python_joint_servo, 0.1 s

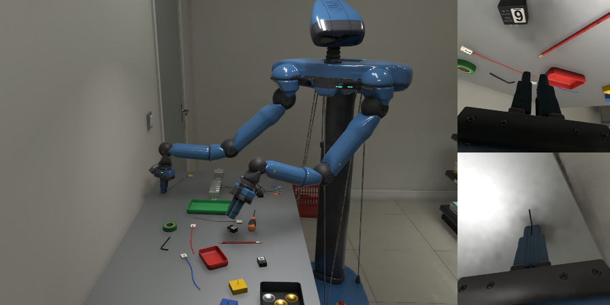R joints 52 42 56 0 -91 121, 464 -700 21, 7 -9 -99, 13 -99 10, 1. L joints -36 35 76 -7 -76 11, 640 -166 105, 53 -25 -81, 42 91 0, 13. Torso joints 666. Base. Camera 1845 649 853, -78 -53 -32, -56 83 -2
right.servo_j([0.900, 0.734, 0.979, 0.000, -1.591, 2.105])
right.gripper.move(0.001)
left.servo_j([-0.636, 0.614, 1.333, -0.121, -1.330, 0.199])
left.gripper.move(0.013)
torso.move(0.666)
base.move(0.000, 0.000, 0.000)

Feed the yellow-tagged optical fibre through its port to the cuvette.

right.servo_j([0.911, 0.673, 1.175, 0.001, -1.637, 2.094])
right.gripper.move(0.000)
